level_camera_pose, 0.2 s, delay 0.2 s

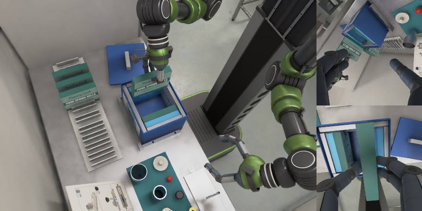R 42 710 475, -8 100 1, -42 -5 91, 20, tips 0 -19 144, 12 19 146, -12 19 146. L 237 700 202, -58 56 59, -47 36 -80, 74, tips 0 46 146, 12 -45 147, -12 -45 147. Base. Camera 1823, 8 89 45, 100 -9 0
R511677369492600501458495591020t500500500i500500500m500500500 L559675300442556559453536420074t500500500i500500500m500500500 B500500500

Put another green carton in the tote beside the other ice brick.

R511694368488599510458486589006t500511496i500490497m500490496 L559675300442556559453536420075
